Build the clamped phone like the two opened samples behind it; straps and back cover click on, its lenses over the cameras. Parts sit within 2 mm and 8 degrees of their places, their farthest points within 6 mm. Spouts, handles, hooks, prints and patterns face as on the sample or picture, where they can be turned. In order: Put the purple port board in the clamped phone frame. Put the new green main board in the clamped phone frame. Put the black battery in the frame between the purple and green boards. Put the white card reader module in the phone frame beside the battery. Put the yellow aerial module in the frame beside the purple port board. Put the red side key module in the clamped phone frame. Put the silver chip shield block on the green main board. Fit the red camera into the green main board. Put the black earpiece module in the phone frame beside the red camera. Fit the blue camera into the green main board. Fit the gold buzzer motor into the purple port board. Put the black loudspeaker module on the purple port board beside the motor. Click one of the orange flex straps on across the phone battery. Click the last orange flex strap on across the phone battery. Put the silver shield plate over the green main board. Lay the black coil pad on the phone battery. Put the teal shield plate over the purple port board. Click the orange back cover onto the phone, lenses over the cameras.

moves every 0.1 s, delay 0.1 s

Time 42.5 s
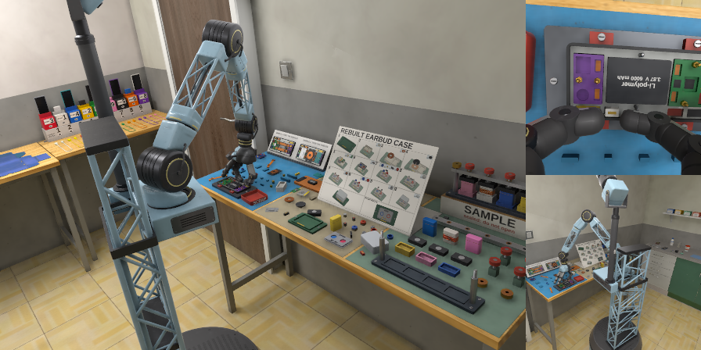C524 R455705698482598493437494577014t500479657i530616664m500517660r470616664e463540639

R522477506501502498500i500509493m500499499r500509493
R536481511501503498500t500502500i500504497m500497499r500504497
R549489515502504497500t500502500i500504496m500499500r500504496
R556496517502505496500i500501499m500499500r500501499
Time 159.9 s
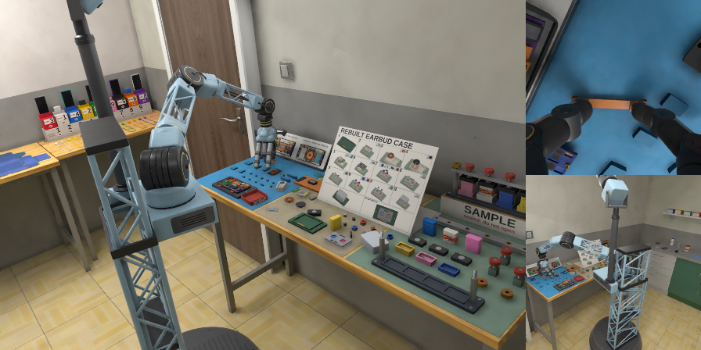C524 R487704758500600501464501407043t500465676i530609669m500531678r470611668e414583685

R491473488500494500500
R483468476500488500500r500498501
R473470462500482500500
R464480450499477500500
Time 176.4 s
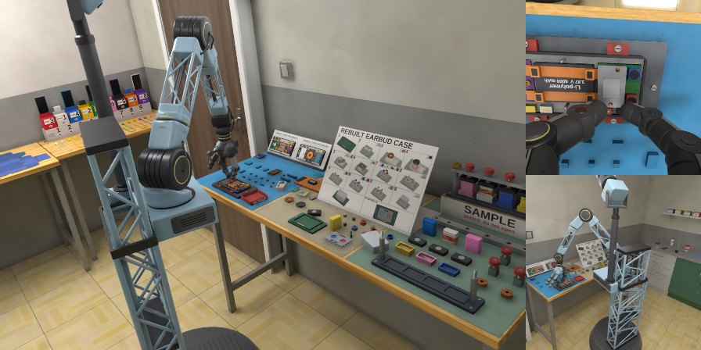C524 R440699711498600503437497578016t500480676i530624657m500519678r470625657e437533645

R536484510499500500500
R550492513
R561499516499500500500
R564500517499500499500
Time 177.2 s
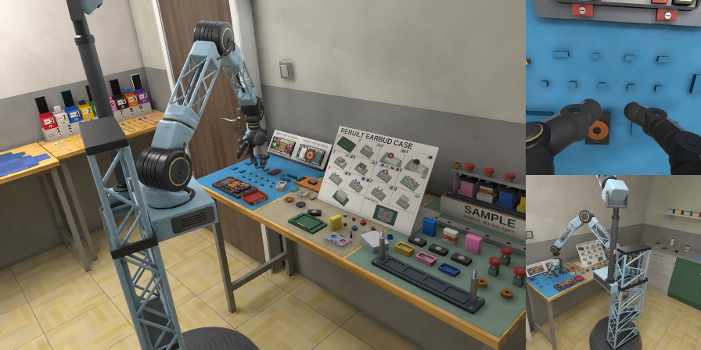C524 R474693721499600501437499577024t500474676i530625657m500522678r470625657e456541645

R514516504e506513509
R505511501e503507505
Re500502502
R498501500
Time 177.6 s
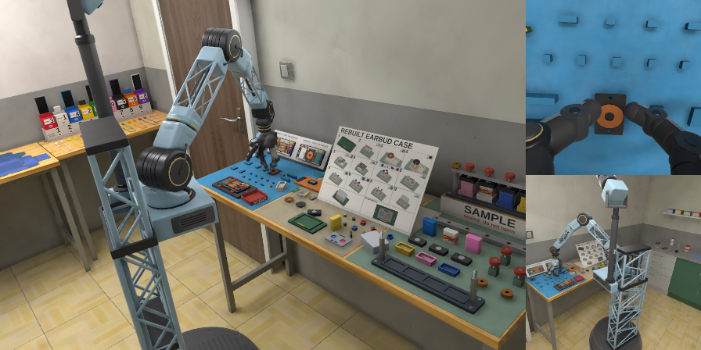C524 R486699724499600500437500577024t500474676i530625657m500522678r470625657e460547648

hold
R500500500
hold
hold
R500503500
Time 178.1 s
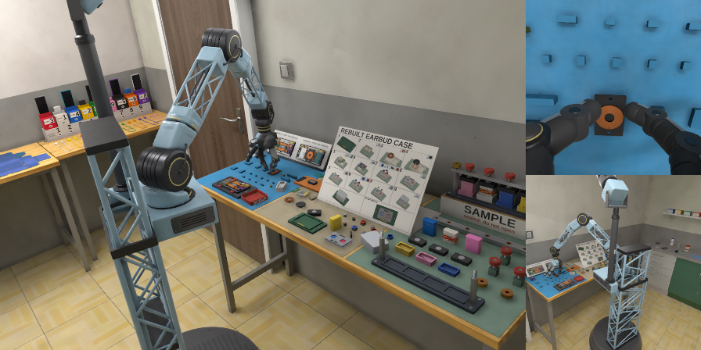C524 R486699724499600500437500577024t500474676i530625657m500522678r470625657e460546649

R500507500500500499500
R500510499
R500509499
R500507499
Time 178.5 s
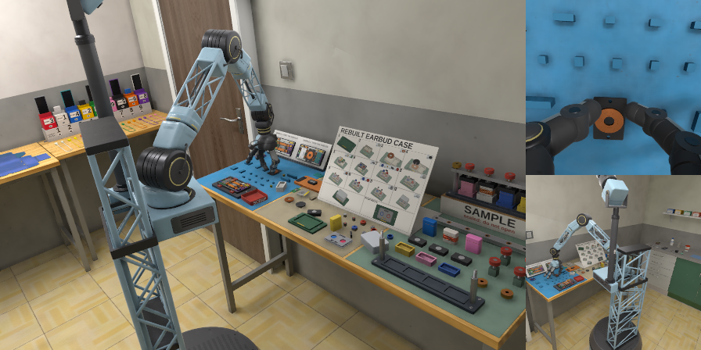C524 R485702724500600500437500577024t500474676i530625657m500522678r470625657e460548650

R500505500
R500503500
hold
hold
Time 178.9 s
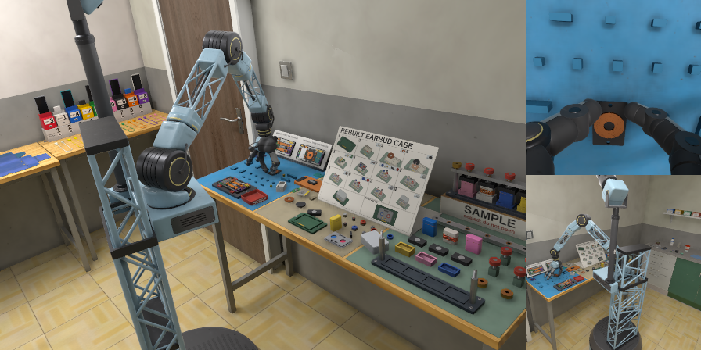C524 R486704724500600500437500577024t500474676i530625657m500522678r470625657e460549651

R500500500t500503500m500496500
Rt500505500m500495500
Rm500495500
Rt500505500m500494500
Rt500501500i500499501m500497499
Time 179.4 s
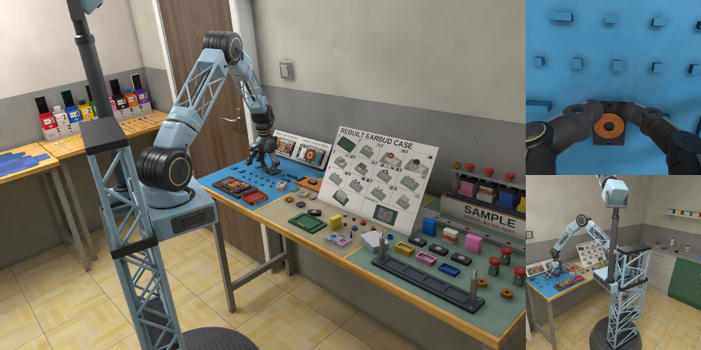C524 R486704724500600500437500577018t500478676i530625657m500519679r470625657e460549651

Ri500497503r500498501
Ri500496504r500498502
Rt500501499r500498502
Ri500497502r500497503
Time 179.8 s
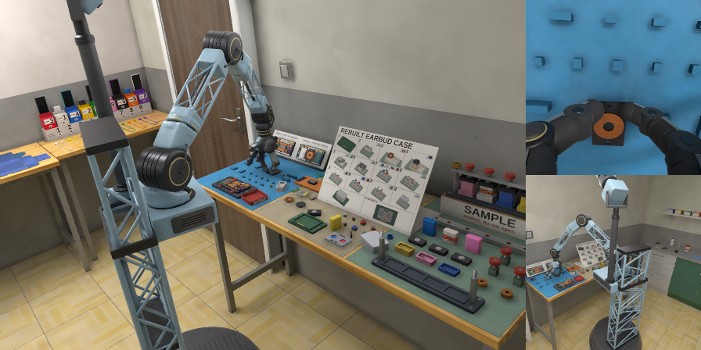C524 R486704724500600500437500577018t500477676i530623659m500518678r470623659e460549651

Ri500499500r500498501
hold
Ri500499500
R500496500
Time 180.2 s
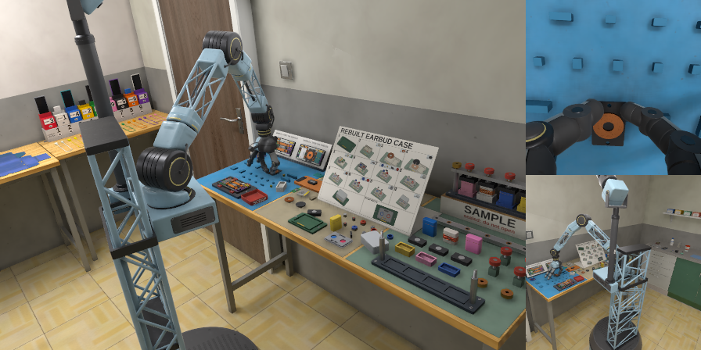C524 R486704724500600500437500577018t500477676i530620661m500518678r470618663e460549651

R499492499
R493482495
R485474490
R472472482
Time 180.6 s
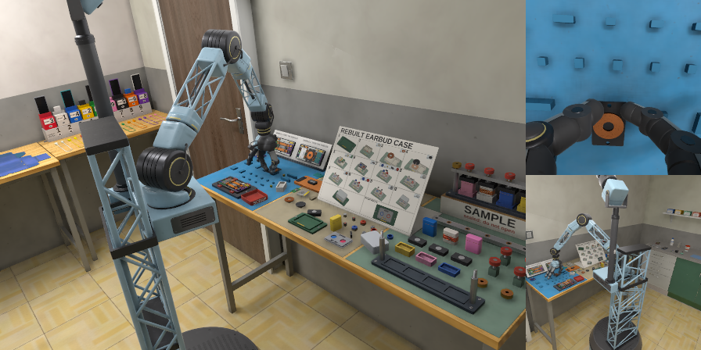C524 R485701724500600500437500577018t500477676i530618661m500518678r470616664e459547649

R460478474
R450488468
R446495466
R445499465
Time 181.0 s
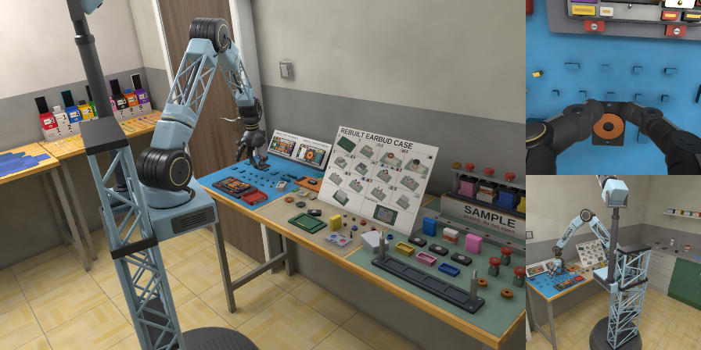C524 R470692714501600501437500577018t500477676i530618661m500518678r470616664e450535642

R446500465
R448501467
R453502470
R466507478
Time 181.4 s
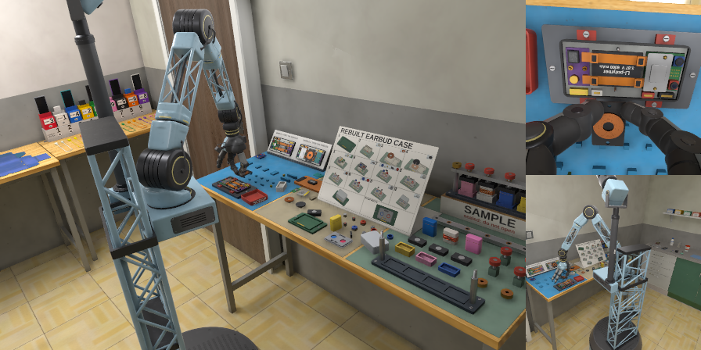C524 R451692702501600501437500577018t500477676i530618661m500518678r470616664e439527636

R478512485
R490512493
R496509498
hold
